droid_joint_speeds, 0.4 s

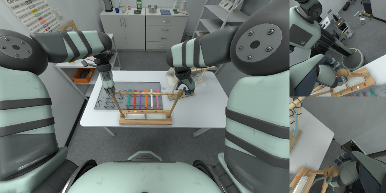R joints 148 -8 17 101 45 -57 94, 458 -203 390, 6 16 -99, -36 -92 -17, 43, tips 12 11 105, 20 67 105, 6 67 106, -9 34 55. L joints 132 13 36 80 72 -73 154, 461 194 389, 16 5 -99, 94 29 17, 22, tips 13 -21 105, 20 -55 106, 5 -56 105, -8 -34 54. Torso joints 835. Base. Head 0 55. Camera 128 3 807, 57 0 -82, 0 -100 0

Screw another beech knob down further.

[0.39, 0.06, -0.07, 0.61, -0.55, 1.03, -1.40, 0.46, 0.000, 0.000, 0.000, 0.000, 0.000, 0.000, 0.000, 0.000, 0.000, 0.000, 0.000, 0.000, 0.33, -0.67, -0.61, 0.34, -0.60, 0.07, -1.49, 0.91, 0.000, 0.000, 0.000, 0.000, 0.000, 0.000, 0.000, 0.000, 0.000, 0.000, 0.000, -0.006, 0.000, 0.000, 0.000, 0.000, 0.00, 0.00]
